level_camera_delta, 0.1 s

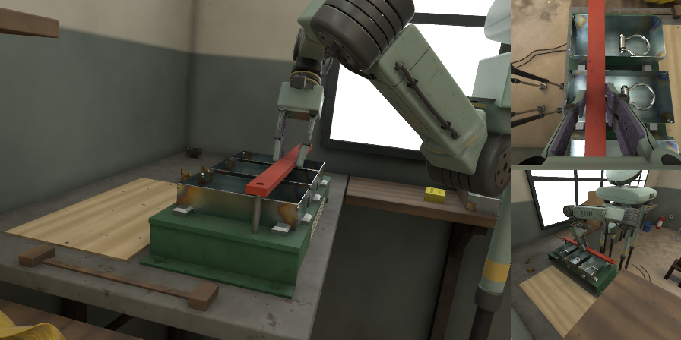R 81 146 767, -13 88 -45, -96 0 27, 30. Base. Camera 289, 2 23 97, 100 -9 0

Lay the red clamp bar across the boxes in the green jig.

R501496501499500500484 B500500500
